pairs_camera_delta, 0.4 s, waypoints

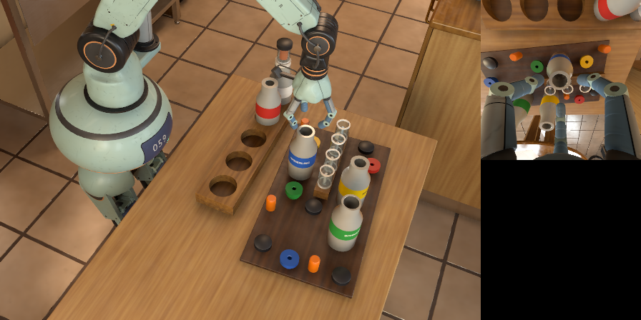R 166 -105 1317, -1 64 77, 83 -42 37, 61, tips 0 -38 146, 33 19 147, -33 19 147. Base. Camera 1145, 1 -65 -76

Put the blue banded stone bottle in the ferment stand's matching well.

position x=+2 y=+36 z=+37 rotation rx=-0.4 ry=+0.2 rz=-0.2 grip=-1 thumb thumb_x=+0 thumb_y=+0 thumb_z=+0 index index_x=+0 index_y=+0 index_z=+0 middle middle_x=+0 middle_y=+0 middle_z=+0 | base forward=+0 left=+0 turn_left=+0.0
